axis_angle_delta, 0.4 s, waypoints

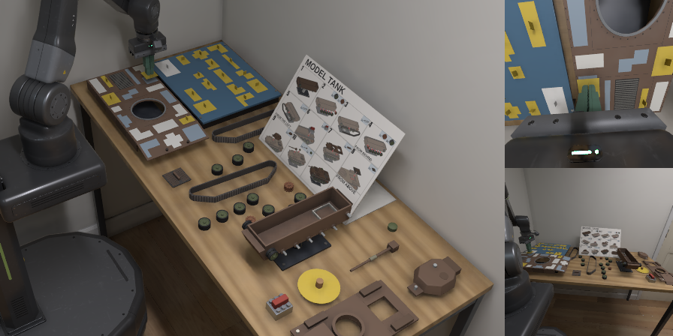R 464 173 896, 0 0 -100, -100 1 0, 1. Base. Camera -302 -1422 2102, 44 58 -68, 82 -56 5

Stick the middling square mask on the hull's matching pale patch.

position: 0.1 0.0 -0.7; rotation: 0.58 0.81 0.10 0.1; gripper: 0.0
base: 0.0 0.0 0.0
